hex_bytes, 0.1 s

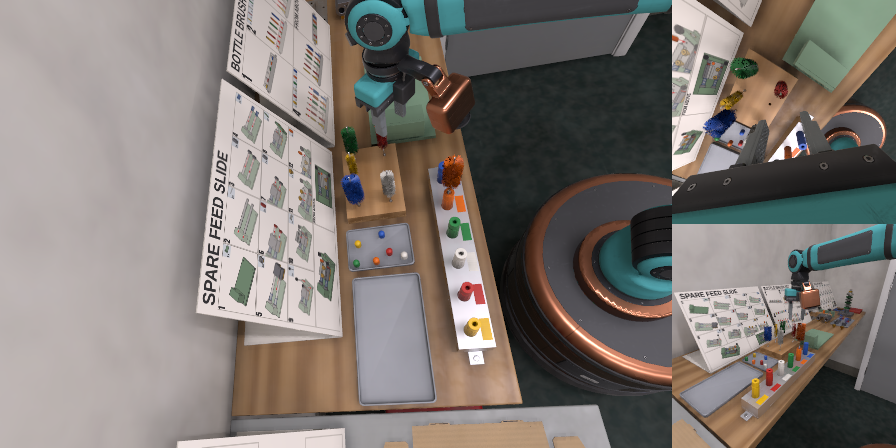R -1 567 484, 0 100 0, 68 0 74, 45. Camera 731, -16 89 44, 98 18 0

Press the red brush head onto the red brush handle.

800800800800800800985
